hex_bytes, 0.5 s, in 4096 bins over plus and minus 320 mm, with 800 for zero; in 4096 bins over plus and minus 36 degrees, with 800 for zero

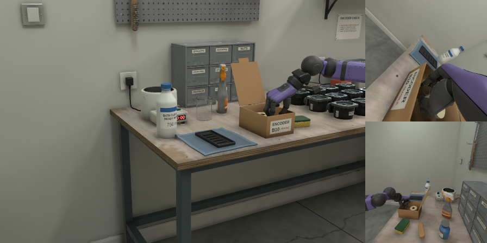R 349 399 1387, -12 97 19, -95 -6 -32, 16, tips 15 31 121, 24 64 123, 6 61 121, -9 30 74, -17 31 65. Base. Camera 1262, 0 29 96, 100 0 0

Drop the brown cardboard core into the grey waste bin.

7A281963D728841ADFFC28007FC80580580A8038018048068027F67DF7FE7FC7E6800800800
